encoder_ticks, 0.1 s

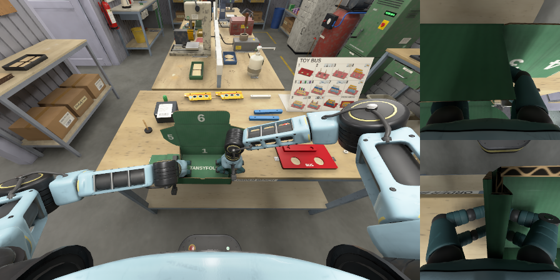R joints 91 25 -122 102 -96 61 169, 415 -92 851, 0 -4 -100, 2 100 -4, 7, tips 19 -7 108, 19 15 108, -19 15 107, -19 -8 108. L joints 49 48 -85 127 -160 81 172, 423 128 878, 53 0 -85, 1 100 0, 0, tips 19 6 129, 19 -8 125, -19 -7 125, -19 8 125. Torso joints 749. Base. Head 0 52. Camera 129 0 1443, 62 0 -79, 0 -100 0
3088,2338,664,3205,953,2746,3967,7,19,-7,108,19,15,108,-19,15,107,-19,-8,108,2600,2594,1082,3494,233,2965,4008,0,19,6,129,19,-8,125,-19,-7,125,-19,8,125,749,0,0,2048,2047,2636

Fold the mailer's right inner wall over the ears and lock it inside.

3090,2334,659,3205,955,2742,3963,4,19,-7,108,19,13,107,-19,15,107,-19,-6,107,2579,2592,1097,3497,221,2975,4007,0,19,-3,125,19,0,121,-19,1,121,-19,0,121,750,0,0,2048,2046,2636
